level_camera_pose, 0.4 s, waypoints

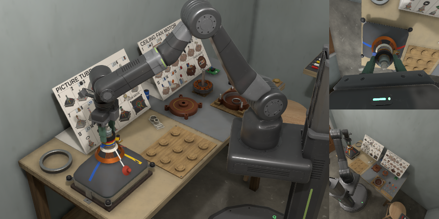R -201 974 1219, 1 100 0, 39 0 92, 50. Base. Camera 1198, 0 58 81, 100 0 0
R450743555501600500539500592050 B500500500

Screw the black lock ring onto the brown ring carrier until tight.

R450743555501600500597499525040
